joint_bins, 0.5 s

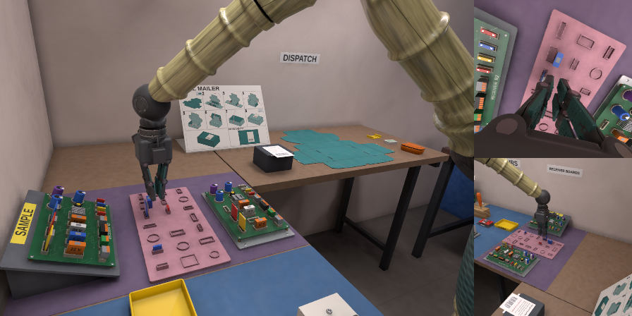R joints 133 -5 -17 88 21 -50 38, 837 -313 74, 0 1 -100, -86 -51 0, 10. Torso joints 539. Base. Camera 650 370 448, -3 -93 -37, -100 1 6

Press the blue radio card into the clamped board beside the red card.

122 124 125 118 132 121 145 23 128 128 128 128
